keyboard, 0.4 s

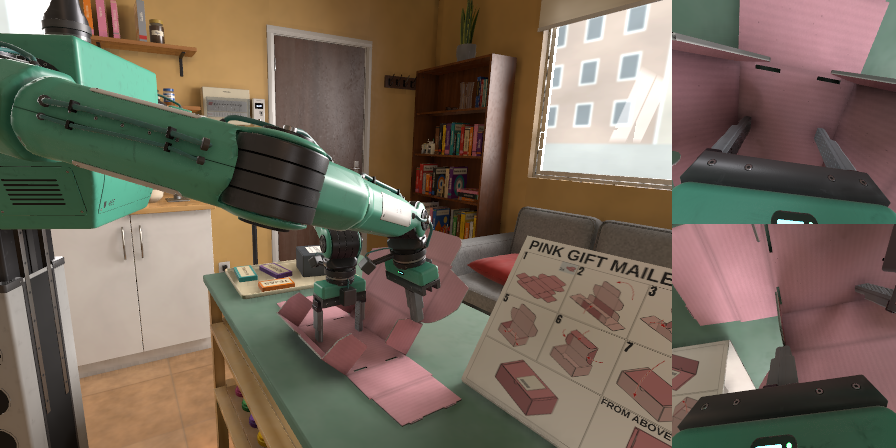R 170 347 745, 19 98 11, -50 0 86, 0. L 12 422 818, 0 100 0, 87 0 50, 94. Base. Camera 436, 0 21 98, 100 -1 0

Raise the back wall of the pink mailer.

R> a32 f4 s13 i1 l1
